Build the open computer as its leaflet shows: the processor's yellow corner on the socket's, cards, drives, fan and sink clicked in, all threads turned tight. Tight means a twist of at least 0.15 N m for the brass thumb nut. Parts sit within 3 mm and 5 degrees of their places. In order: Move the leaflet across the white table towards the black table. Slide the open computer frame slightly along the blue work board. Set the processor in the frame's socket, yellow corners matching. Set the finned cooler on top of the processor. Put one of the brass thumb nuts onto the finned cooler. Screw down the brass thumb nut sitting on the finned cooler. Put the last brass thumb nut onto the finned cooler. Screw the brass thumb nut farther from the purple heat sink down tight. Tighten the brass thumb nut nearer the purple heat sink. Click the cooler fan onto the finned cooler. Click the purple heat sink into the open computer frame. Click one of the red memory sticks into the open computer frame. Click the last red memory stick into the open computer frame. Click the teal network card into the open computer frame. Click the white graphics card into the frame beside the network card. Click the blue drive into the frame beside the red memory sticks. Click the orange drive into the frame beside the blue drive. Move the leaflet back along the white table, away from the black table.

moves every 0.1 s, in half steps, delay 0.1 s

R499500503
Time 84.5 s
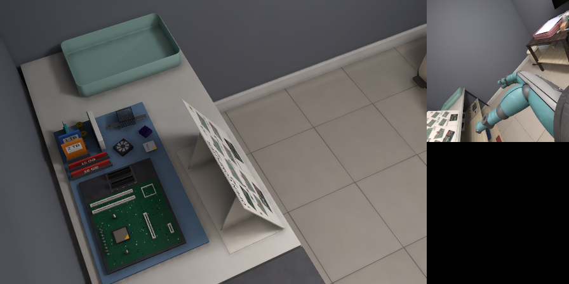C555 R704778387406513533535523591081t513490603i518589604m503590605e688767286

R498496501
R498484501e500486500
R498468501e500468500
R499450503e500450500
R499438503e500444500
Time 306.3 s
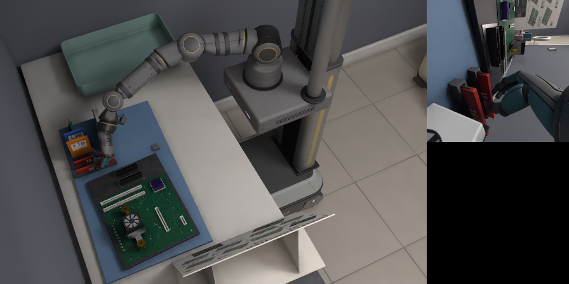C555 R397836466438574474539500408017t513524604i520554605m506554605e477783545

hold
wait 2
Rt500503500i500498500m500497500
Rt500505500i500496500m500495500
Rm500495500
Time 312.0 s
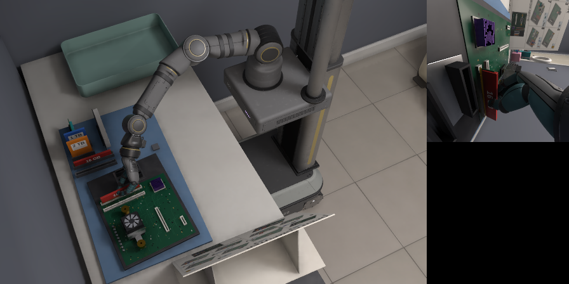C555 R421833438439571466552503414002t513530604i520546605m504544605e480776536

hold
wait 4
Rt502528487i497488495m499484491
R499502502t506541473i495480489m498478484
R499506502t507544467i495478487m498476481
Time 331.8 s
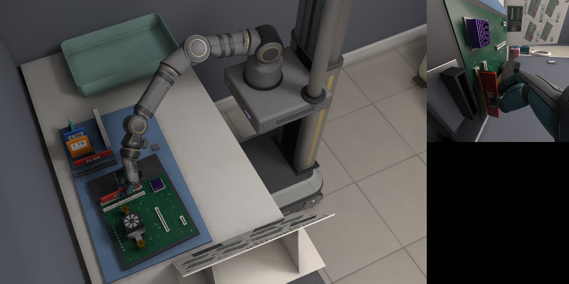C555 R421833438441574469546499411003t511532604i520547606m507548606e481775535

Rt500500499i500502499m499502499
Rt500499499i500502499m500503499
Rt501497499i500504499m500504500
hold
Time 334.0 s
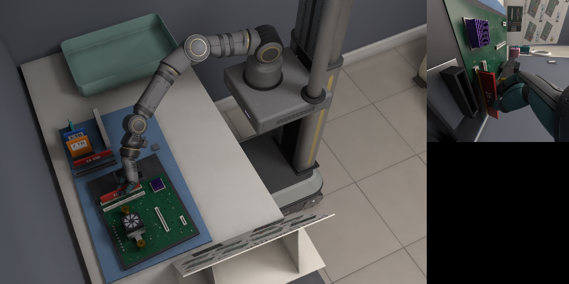C555 R421832439441574469546500411004t513529605i521546606m506546606e481774535

Rt502517493i498493496m499494496
Ri498492496
Rt502516494i498491497m499492497
Rm499492496
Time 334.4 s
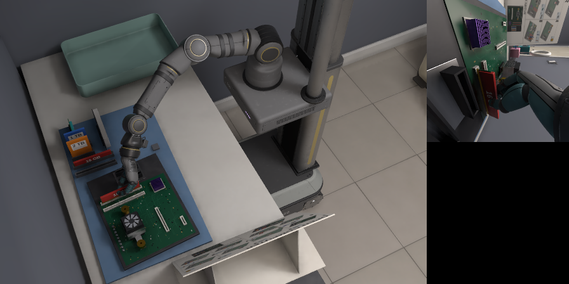C555 R421833439441574469546500411002t513532604i520546605m505546605e481774535

hold
hold
Rt503527486i496485493m499487492
R499500502t507540473i494478488m499480487
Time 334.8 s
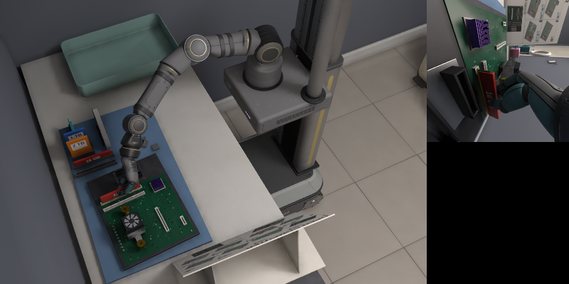C555 R421833439441574469546500411002t513531604i520546606m505546605e481774535

R499506502t508543467i495475485m497478485
R499514502t508543467
R499520502i494475485
R499526502
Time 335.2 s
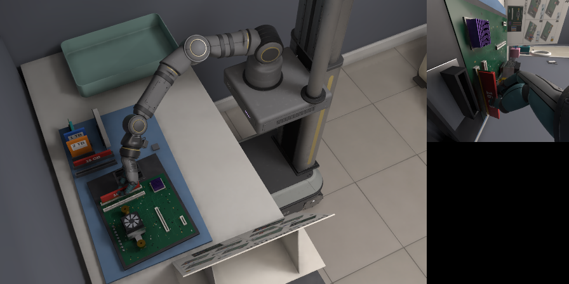C555 R421833438441574469546500411000t512533604i519545605m506545605e481774535

R499530502
R499534502
R497534503
R497534503
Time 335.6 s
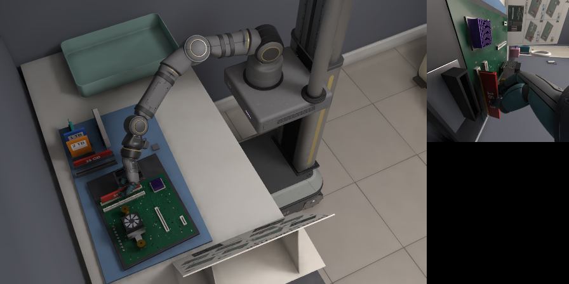C555 R421833438440573469545499411000t510533603i520545605m506546605e480775535

hold
hold
R497516503
R497500503
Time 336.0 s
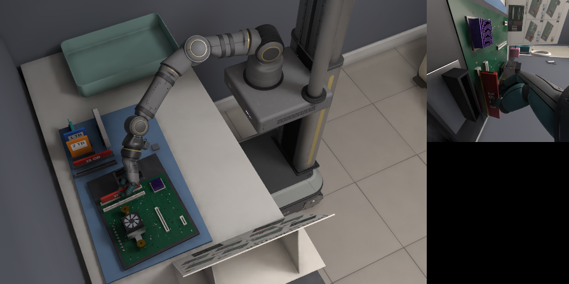C555 R421834438440573468545499411000t510533603i520545605m506546605e480776535

R497496503
R497494503
hold
R499496504
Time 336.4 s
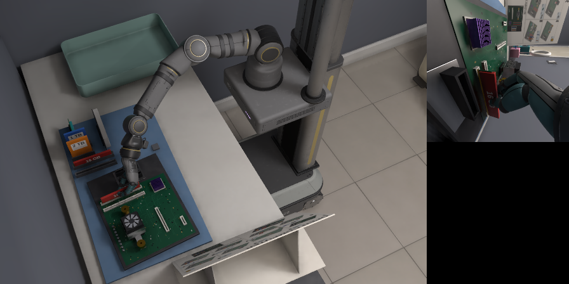C555 R421833438441574469546499411000t512533603i520545605m506546605e481775535

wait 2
Rt507540470i494477486
Rt505536477i495480489m498481488
Rt504530483i496483492m498484491
Rt502525488i497486494m498487493
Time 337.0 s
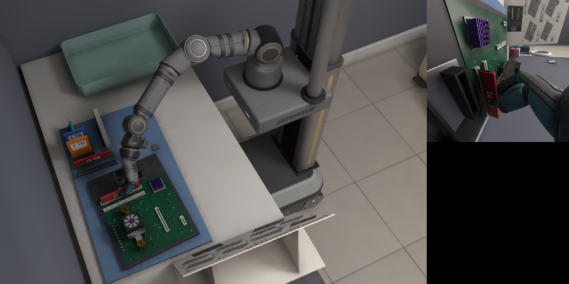C555 R421833438441575469546500411001t512533603i520546605m505546605e481774535

R499496502t502522490i497487495m499488494
R499496502t501520491i497488495m498489494
R501496504t500519492i496489495m497490495
Rt500518492m498490495
Rt500517493i498490496m497491496
hold
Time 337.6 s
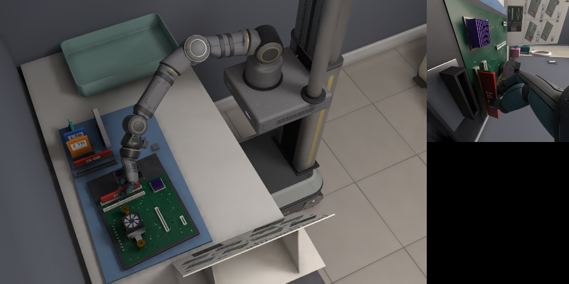C555 R421833438441575469546500411002t512532604i519546606m507546605e481774535

hold
Rt500516494i498490496m500491495
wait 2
Rt500515494
hold
R499492502
R500484500
R501476498
R501476498
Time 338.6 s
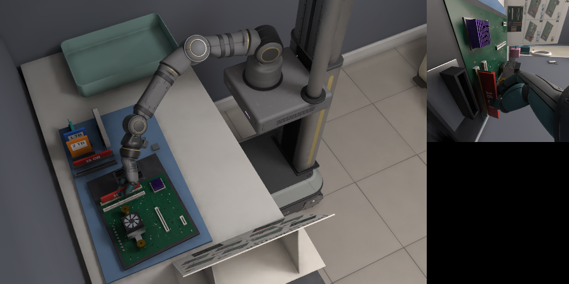C555 R421833438441575470546500411002t512532604i520546606m505547606e481774535

hold
Rt497516494i498491497m500492496
hold
Rt496516493m500495498
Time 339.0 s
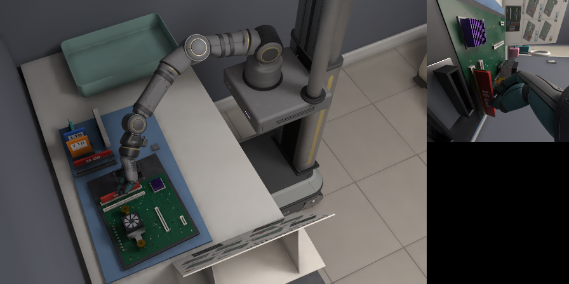C555 R421831438441575470546500411001t514531605i520546606m506545605e481773535

hold
hold
hold
Rt504512495i498491496m499493496
Rt504509497
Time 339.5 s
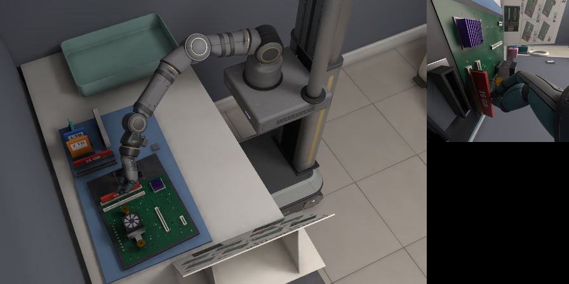C555 R421830438441574469546500411000t510538602i519544605m506545605e481773535

hold
Rm498493497
hold
hold
R496478511t502507497i499494497m500495497
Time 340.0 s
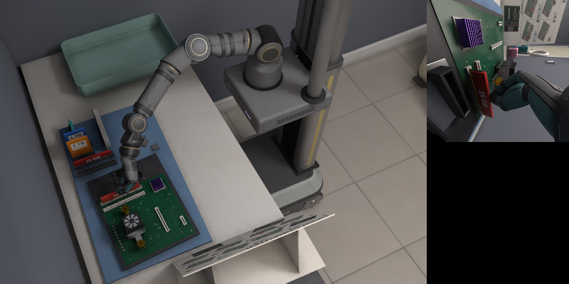C555 R421829437440574469546500411000t512539602i519543605m505544605e481773535

R490456522t501498500i500501499m500501499
R469450557500502500500t501488502i501508500m501508500
R448464590500504500500t501486503i501511501m501510501
R429484619500506500500t500488502
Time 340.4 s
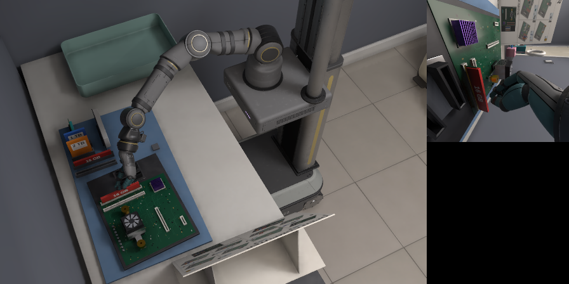C555 R420824440440574469545500411000t512536602i520546604m505546604e481770537

R423496631501508498500
R423506630501508498500
R426512622500508500500i499500500
R435520602
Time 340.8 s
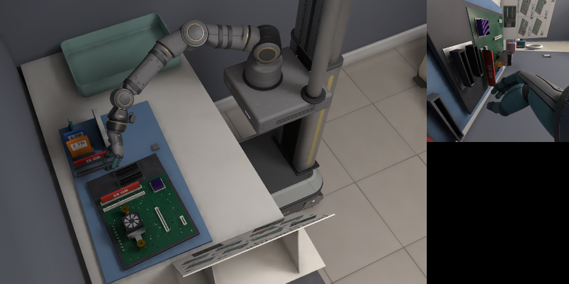C555 R406823462439574472541500409017t513525604i521554605m506554606e479770551

R445524580502504501500
R460526551
R473524526
R488518510
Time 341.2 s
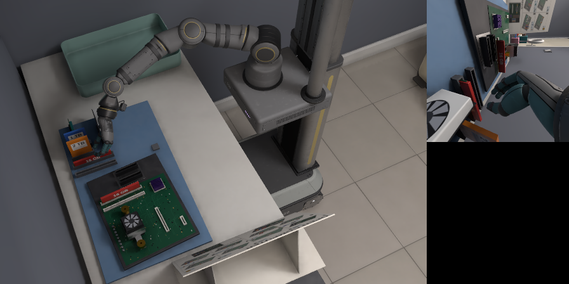C555 R398827475439574474539500408017t513524604i520554605m506554606e477775554

R494510504
hold
hold
hold
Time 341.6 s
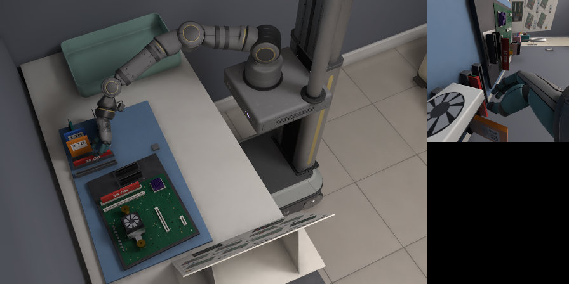C555 R397829476439575474539501408017t513524604i520554605m506554606e477776553

R500498500
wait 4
R491520495498502499500
R484540490
R481550489
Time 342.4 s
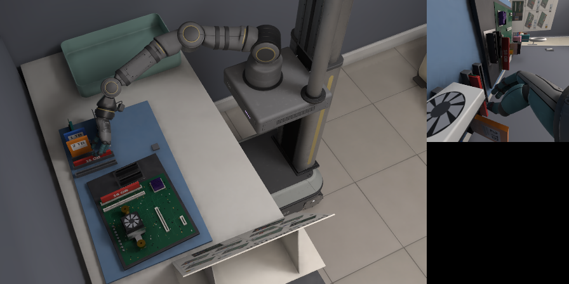C555 R396831475439575474539500408017t513524604i520554605m506554606e477779552

R484544492
R489528496
hold
hold
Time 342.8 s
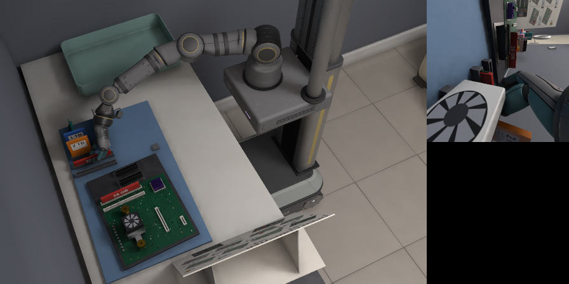C555 R393836474439575474539500408017t512524604i520554605m506554606e476784547

hold
Rt501500500
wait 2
Rt500505500i500495500m500494500
hold
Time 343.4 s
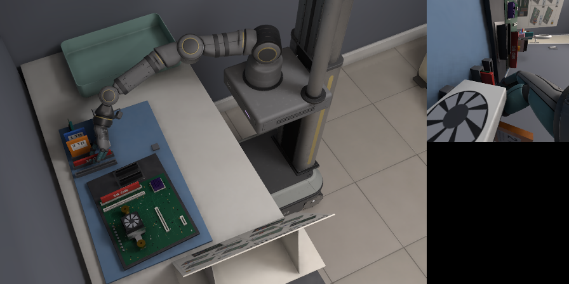C555 R393837474439575475538500408015t512525604i520553606m506553606e476785547

Ri500495500m500494500
Rt501504500i500494500m500494500
Rt501504500i500494500m500494500
Rt501499500i500494499m500499499
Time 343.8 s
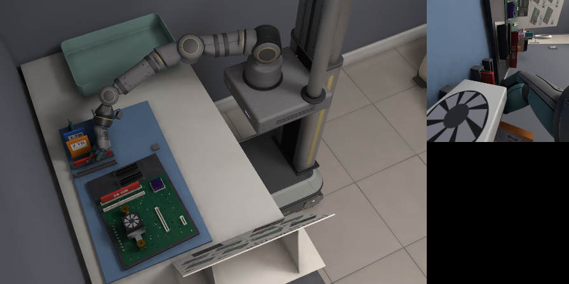C555 R393837474439575475538500408004t512529605i520546606m506546606e476785547

Rt501506498i500498499m499497498
Rt501513496i499496498m499495497
Rt502518493i498494497m499492496
hold
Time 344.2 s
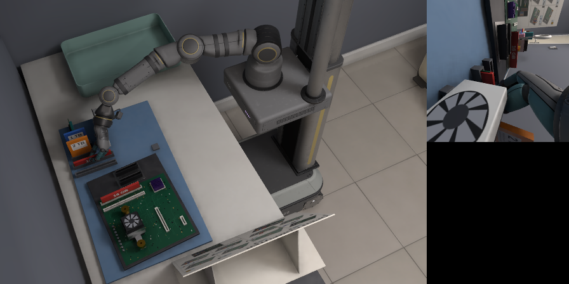C555 R393837474439575475538500408002t512531604i520545605m505546605e476785547

R502486501i498492497m499491496
R503462499t502516494
R516436480497498501500
R541424447497496501500t502511496i499495498m500493497
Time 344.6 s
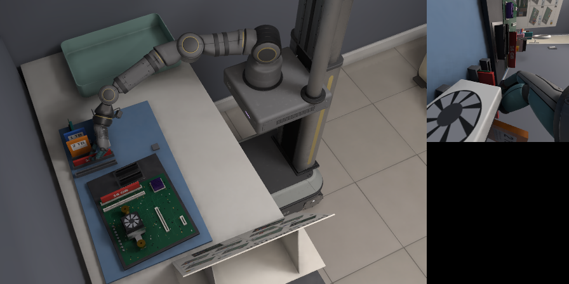C555 R394832473438575474539500408002t512531604i520545605m505545606e477782548

R566430411500494500500
R586442386500494500500
R594452377500494500500t501512496m499494497
R598458372500494500500
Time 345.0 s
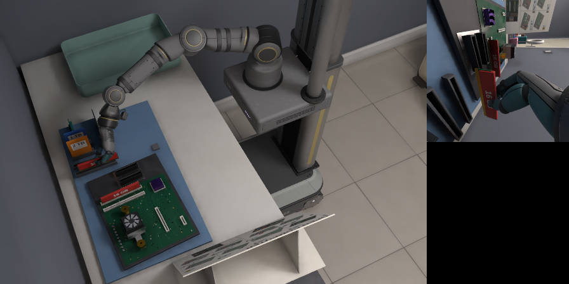C555 R404823460439574473541500409002t513530604i520545605m506545606e478774546

R594472375500492500500
R590494380
R574522401498494499500
R553550430
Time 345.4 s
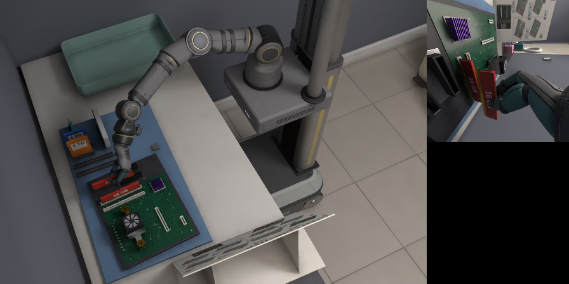C555 R419819440440575471544500410002t513530604i520545605m505545606e482768536

R531560460
R514554484500498500500
R506536496
R500518500
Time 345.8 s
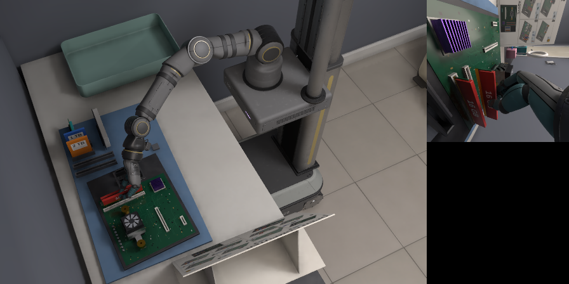C555 R424828432441575469545500411002t513530604i520545605m505545606e483772531

hold
hold
hold
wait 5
R499500502496496499500
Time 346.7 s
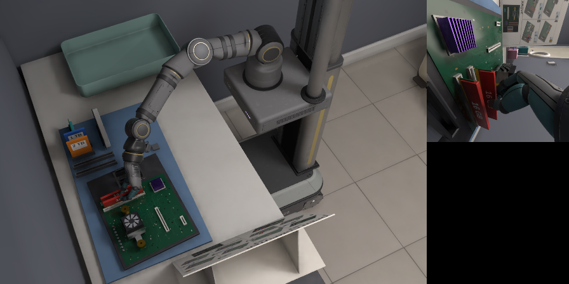C555 R424830432441574469546500411002t513530604i520545605m505545606e483773530

R499500504492492497500
R496504505490492498500
R497506503492494499500
R497510503494496500500
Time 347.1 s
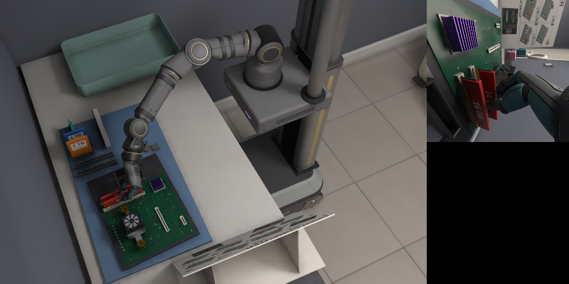C555 R424831433443574464549496413002t513530604i520545605m505545606e481776532

R500514500
Rt500512496
hold
R499502502
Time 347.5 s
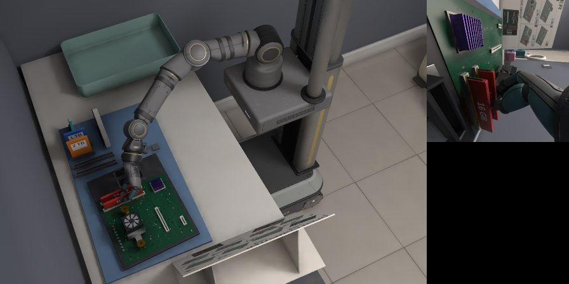C555 R424832432443573462550495414002t512530604i520545605m505545606e481778533

hold
hold
Rt501517494i498492497m499491496
R499502502t504530485i496485493m498485491
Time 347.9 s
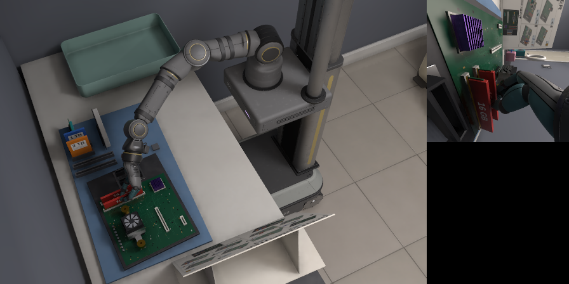C555 R424832432443573462550495414002t512531604i520545605m505545606e481778533

R499508502t507542470i494477487m497478484
R499514502i493478487
R499520504t507542470
R499524504t509542468i493477486m496477483
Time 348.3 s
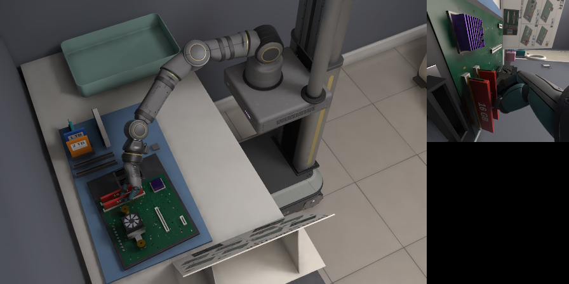C555 R424833432443573462550494413000t511532603i520545605m506545605e481778533

R497528503m497476483
R496532505
R496532505
hold
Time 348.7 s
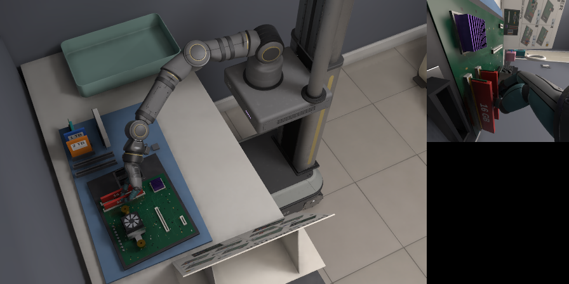C555 R424833432442572462550494413000t510533603i520545605m505546605e480780533

hold
hold
R497514501
R498502499
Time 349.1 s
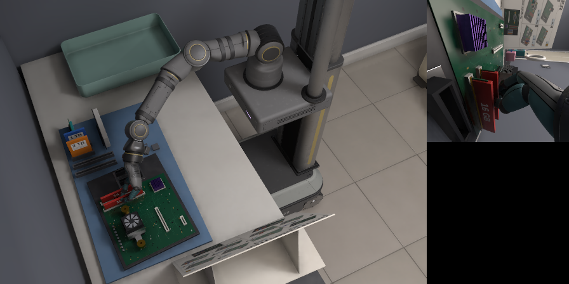C555 R424833433442572461550493413000t510533603i519545605m505545605e480780533

R498496499
R498494499
hold
hold
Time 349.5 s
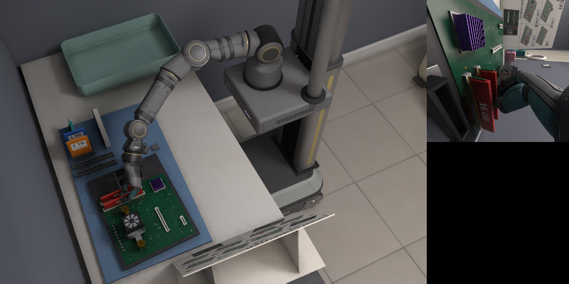C555 R424833433443573462550494414000t512533603i520545605m505545605e481779533

Rt508540471i494477487m498477485
Rt506536477i495481489m498480487
Rt505532481i496483491m498482489
Rt506536477i495481490m498480487
Rt505534479i495482490m498481488
Rt504528485i497485493m498484491
Rt503526487i497486494m498486492
Rt503524489i498487495m499487493
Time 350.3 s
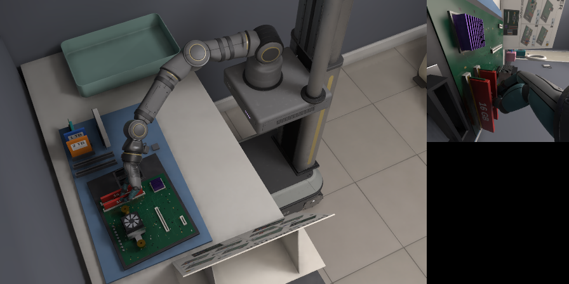C555 R424833433443573462550494414001t512532604i517545605m506545606e481779533

R500496500t502521490i500488495m498488493
Rt500515494i498493497m499491496
hold
R499496502t501517494i498493497
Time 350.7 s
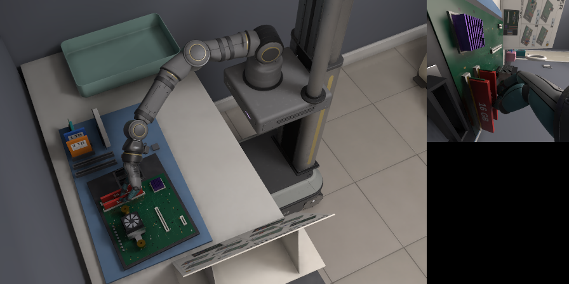C555 R424833432443573463550495414002t512531604i520545605m505545606e481778533

Rt501518493i498492497m499491495
hold
Rt500517493
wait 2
Rt500508498i500496499m500496498
Rt501500500i501500500m500499500
Rt500499500i500501500m500501500
Rt500499500i499502500m500502500
Rt499498500i499502500
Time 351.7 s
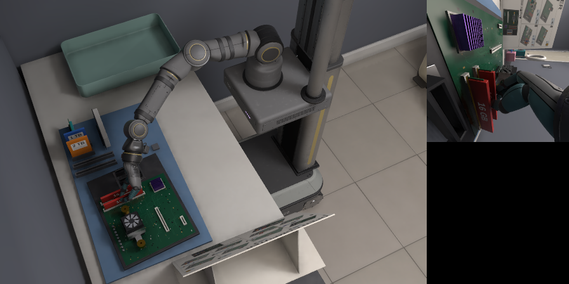C555 R424832432443573463550495414005t512529605i520547606m505547606e481778533

Rt499497500i499503500m500503500
Rt499495500i500503500m500503500
hold
Rt500495500
Ri500501500
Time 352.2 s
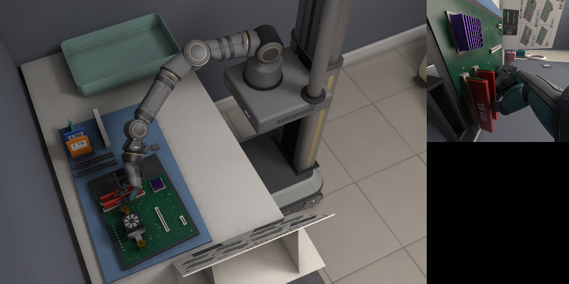C555 R424832432443573463550495414011t511527604i519551606m505550606e481778533

Rt501495500
Rt501495500
R499486504
R499460504t501494501
R488430515499508496500
R474406535500520487500t500499501i500501500m500502500
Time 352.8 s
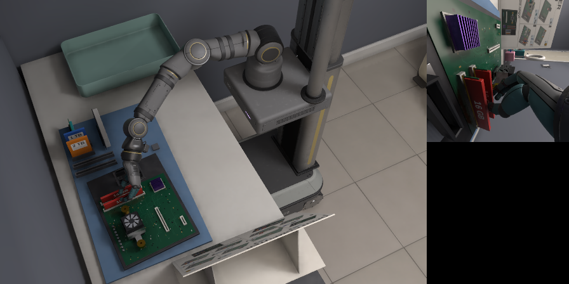C555 R424828433443573463549494413016t512522604i519551606m505551606e481775533

R452410568502540477500t500504500m500502499
R430428598499558468500
R415452618495570462500t501504500
R406470630489578460500
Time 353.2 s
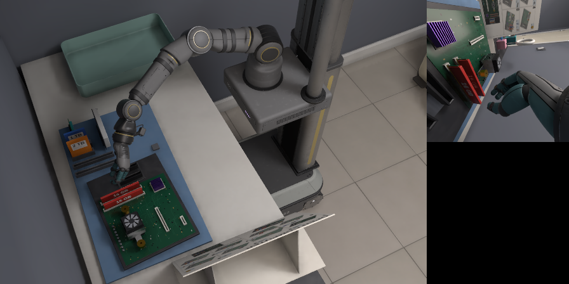C555 R416816444446580475529490405014t512525604i519552606m505552605e483766536

R402480635485580460500
R402484637479582463500
R401484638474584465500
R403484637469584469500
